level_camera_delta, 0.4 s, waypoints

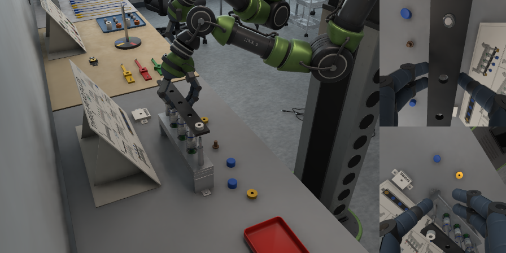R -40 468 1078, 0 100 0, 98 0 -21, 26, tips 0 -22 146, 12 21 147, -12 20 146. L -51 536 846, 1 100 0, -92 1 -38, 35, tips 0 27 145, 12 -25 146, -12 -25 146. Base. Camera 1549, -3 59 80, 100 5 0

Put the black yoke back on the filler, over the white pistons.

R500500500500500500501t500500500i500500500m500500500 L500509500500500500485t500488496i500509498m500512496 B500500500
